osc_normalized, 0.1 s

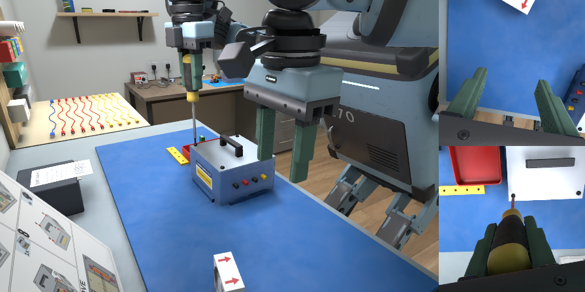R 546 -100 246, -3 -1 -100, -21 98 -1, 29. L 561 224 202, -1 -1 -100, 1 -100 1, 55. Base. Camera 779 472 365, -42 -81 -40, -88 47 -1

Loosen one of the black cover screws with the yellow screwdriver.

[0.000, -0.001, 0.000, 0.004, 0.005, -0.348, 1.00, 0.000, 0.000, 0.000, 0.000, 0.000, 0.000, -0.01, 0.000, 0.000, 0.000]
